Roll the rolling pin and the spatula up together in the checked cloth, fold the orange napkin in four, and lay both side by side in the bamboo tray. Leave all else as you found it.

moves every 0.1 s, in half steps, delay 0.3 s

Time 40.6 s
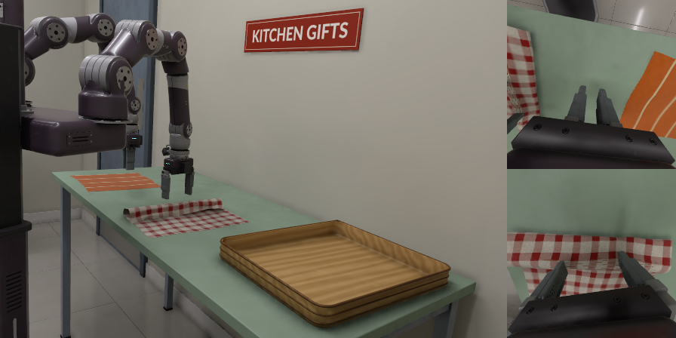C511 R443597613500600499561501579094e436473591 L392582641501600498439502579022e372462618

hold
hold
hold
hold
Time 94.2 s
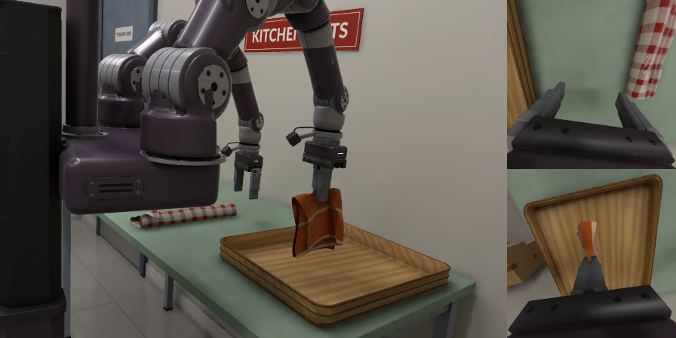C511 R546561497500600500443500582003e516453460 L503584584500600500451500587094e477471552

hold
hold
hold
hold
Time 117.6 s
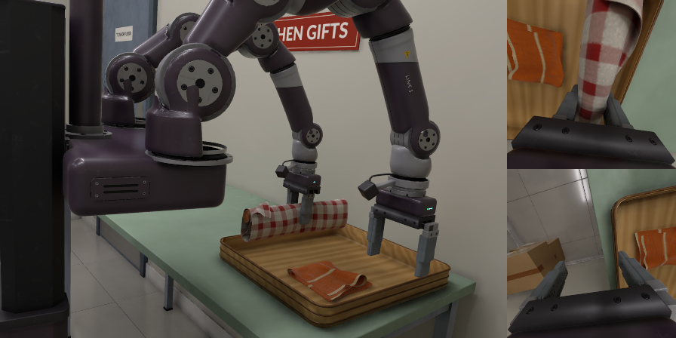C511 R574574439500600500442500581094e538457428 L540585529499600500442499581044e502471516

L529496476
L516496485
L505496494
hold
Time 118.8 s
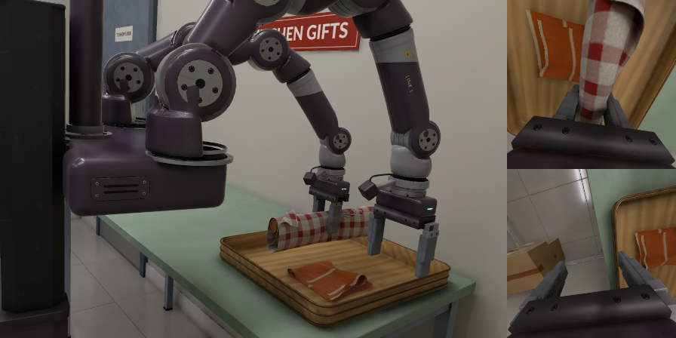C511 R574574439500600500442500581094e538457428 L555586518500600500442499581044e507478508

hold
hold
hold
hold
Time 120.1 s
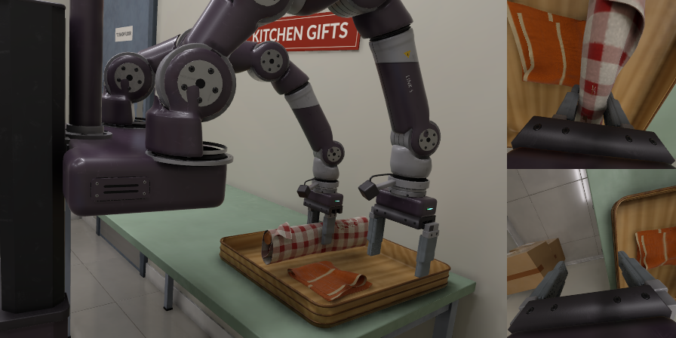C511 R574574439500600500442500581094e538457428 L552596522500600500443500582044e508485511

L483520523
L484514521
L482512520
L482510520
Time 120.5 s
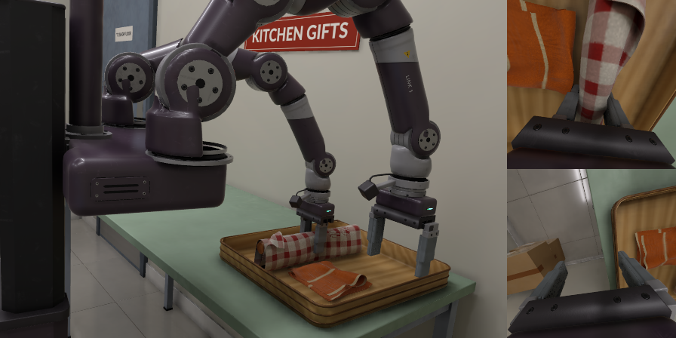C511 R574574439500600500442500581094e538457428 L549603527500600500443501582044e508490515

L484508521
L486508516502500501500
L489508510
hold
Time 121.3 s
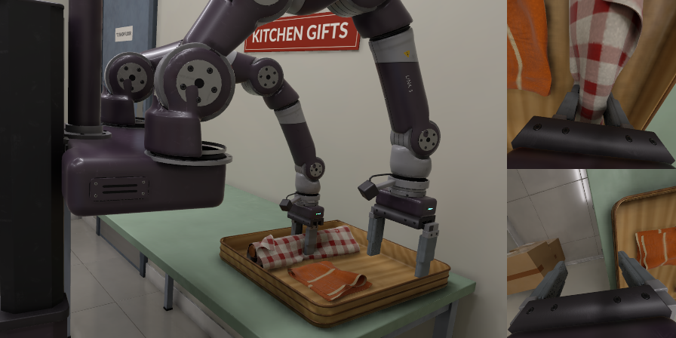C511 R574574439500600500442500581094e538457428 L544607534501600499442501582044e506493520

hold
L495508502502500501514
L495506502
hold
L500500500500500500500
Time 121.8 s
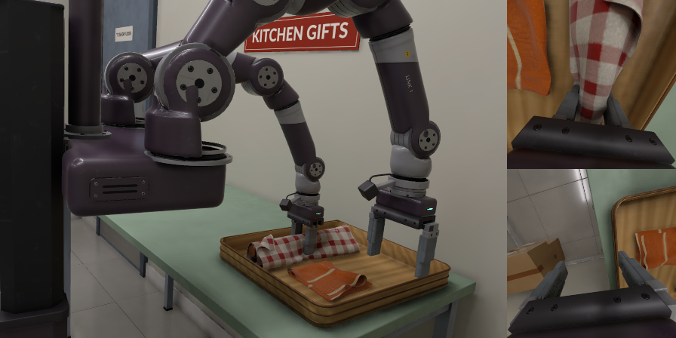C511 R574574439500600500442500581094e538457428 L544607534501600499443501582044e506493520

hold
hold
hold
hold
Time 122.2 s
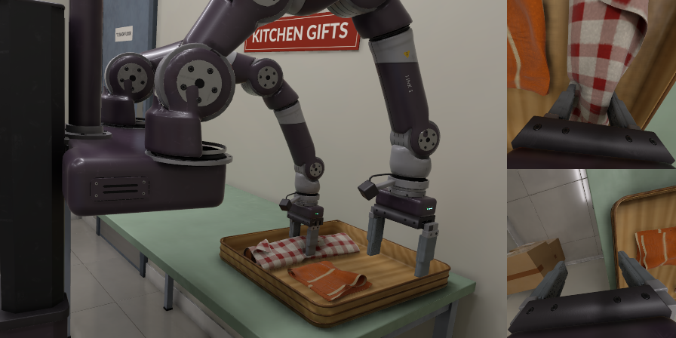C511 R574574440500600500442500581094e538457428 L545607534502600498442502582058e506493521

hold
hold
L497494501
L497488501
L498480499
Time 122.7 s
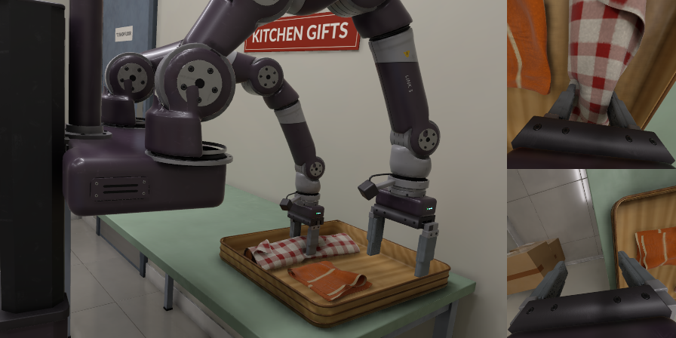C511 R574574439500600500442500581094e538457428 L545607534502600499443502582058e506493520

L498474499
L498466499
L496460498
L496448498502500501500
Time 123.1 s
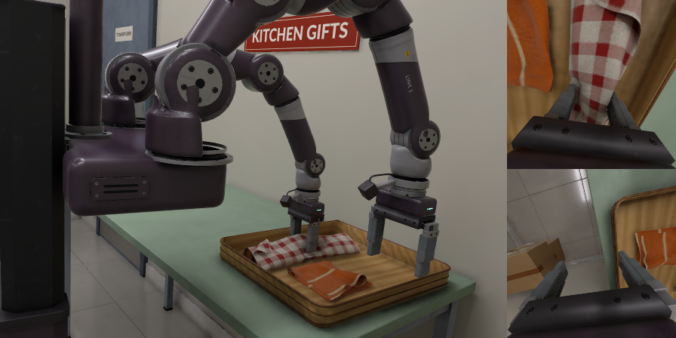C511 R574574439500600500442500581094e538457428 L545604534502600499443502582058e506491520

L494434495501498503505
L488420488501498503500
L483412483501500503515
L481412478
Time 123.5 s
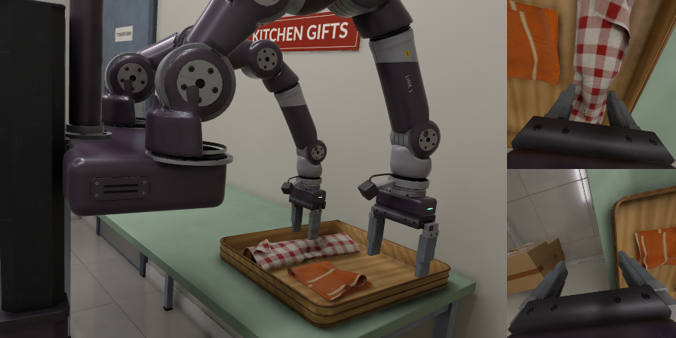C511 R574574439500600500442500581094e538457428 L544594534501600500442501582058e504483519

L481420478500500500516
L484440482
L490460489499500502500
L494480495
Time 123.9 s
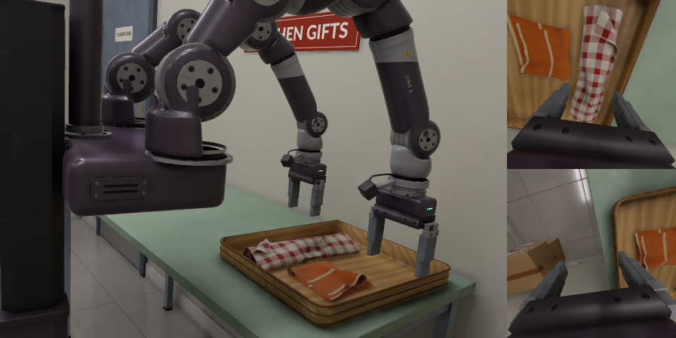C511 R574574439500600500442500581094e538457428 L541576530501600501442500581092e500467516

hold
hold
hold
hold
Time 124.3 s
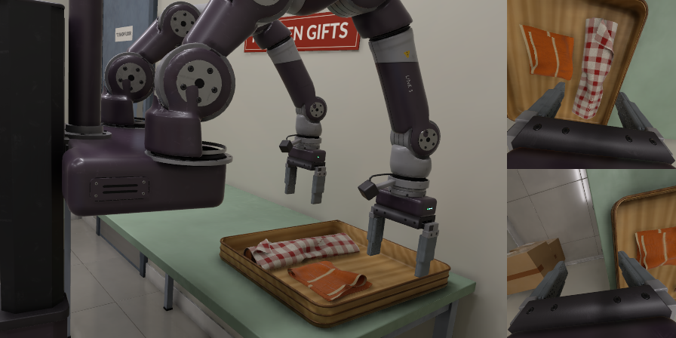C511 R574574439500600500442500581094e538457428 L540569528500600500442500581094e496459513

hold
hold
hold
hold
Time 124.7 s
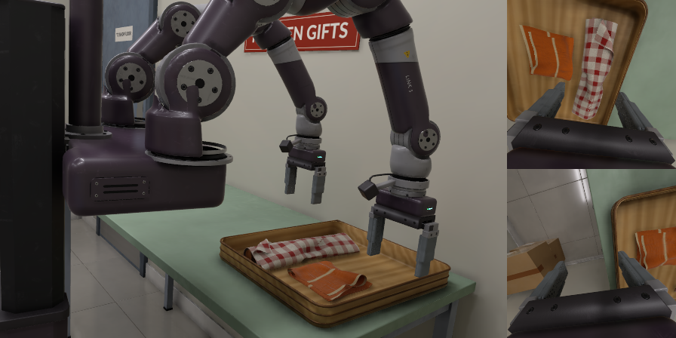C511 R574574439500600500442500581094e538457428 L540569528500600500442500581094e496459513

hold
hold
hold
hold
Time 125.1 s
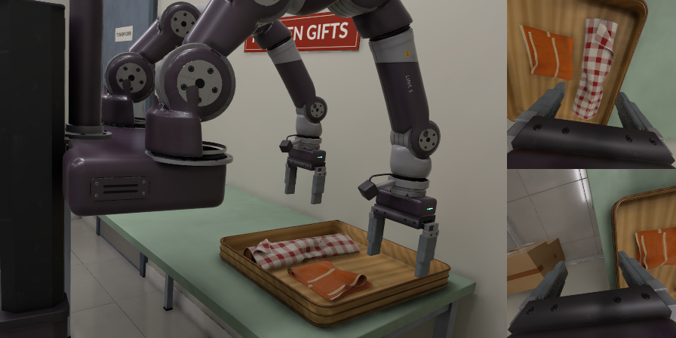C511 R574574439500600500442500581094e538457428 L540569528500600500442500581094e496459513

done
